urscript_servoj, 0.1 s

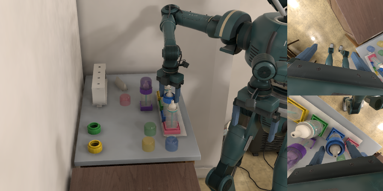R joints 57 92 -72 135 -100 79 40, 286 -348 115, 0 0 -100, -7 100 0, 69. L joints 102 34 -87 90 -80 100 -122, 486 144 291, 0 0 -100, 0 -100 0, 110. Torso joints 409. Base. Camera 1387 555 962, -62 -60 -51, -69 72 0
servoj([0.9971, 1.5983, -1.2506, 2.3533, -1.7383, 1.3815, 0.7049]) # right
rq_move(96) # right
servoj([1.7867, 0.5854, -1.5103, 1.5750, -1.3880, 1.7480, -2.1299]) # left
rq_move(0) # left
set_torso([0.409])
set_base([0.000, 0.000, 0.0000])

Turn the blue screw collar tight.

servoj([0.9797, 1.5975, -1.2332, 2.3533, -1.7386, 1.3827, 0.2522]) # right
set_base([0.000, 0.000, -0.0004])
